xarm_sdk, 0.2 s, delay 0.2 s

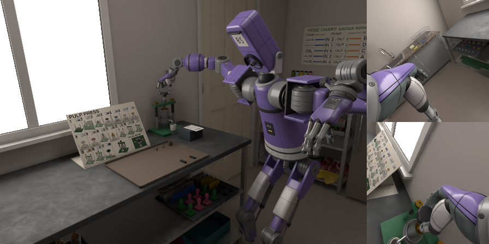R 262 -745 287, 0 1 -100, 77 -64 -1, 43, tips 15 17 124, 24 75 125, 7 75 125, -10 43 56. L 329 452 322, 0 0 -100, -100 -9 0, 96, tips 15 12 123, 21 -106 124, 4 -106 125, -13 -107 122. Base. Camera 980 881 611, -44 -85 -29, -88 47 -3
right.set_servo_cartesian([262.2, -744.9, 287.5, -179.6, -0.6, 50.3])
right.set_gripper_position(382)
right.move_thumb(15.2, 17.1, 124.4)
right.move_index(24.3, 75.1, 125.3)
right.move_middle(6.5, 75.4, 125.5)
right.move_ring(-9.9, 43.2, 56.0)
left.set_servo_cartesian([328.9, 452.3, 321.5, 180.0, -0.1, -85.1])
left.set_gripper_position(850)
left.move_thumb(15.1, 12.0, 123.1)
left.move_index(21.1, -105.7, 124.2)
left.move_middle(4.0, -106.2, 125.3)
left.move_ring(-12.5, -106.9, 121.5)
base.move(0.0, 0.0, 0.0)

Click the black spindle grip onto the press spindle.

right.set_servo_cartesian([250.8, -786.4, 285.8, -180.1, -0.1, 44.3])
right.set_gripper_position(250)
right.move_thumb(19.8, 64.0, 105.5)
right.move_index(21.6, 49.6, 118.2)
right.move_middle(5.7, 51.4, 117.0)
left.set_servo_cartesian([328.9, 452.4, 321.5, 180.0, -0.1, -85.1])
base.move(0.2, 0.0, 0.0)
